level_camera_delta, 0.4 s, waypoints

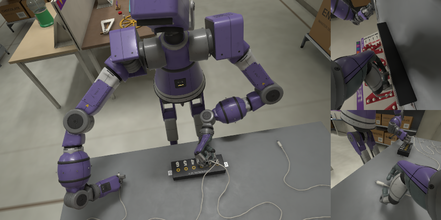R -381 914 350, -13 89 44, 96 0 27, 16, tips 17 25 107, 17 69 108, 6 44 74, -10 40 66. L 68 895 381, 42 41 -81, 87 8 49, 0, tips 16 -36 105, 18 -56 108, 6 -45 63, -10 -43 56. Base. Camera 941, -12 77 63, 99 15 0

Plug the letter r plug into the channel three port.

R500500499500500500499t500500500i500499500m500500500r500500499 L501501501501500499500t504482489i505519488m500500500r500500500 B500500500
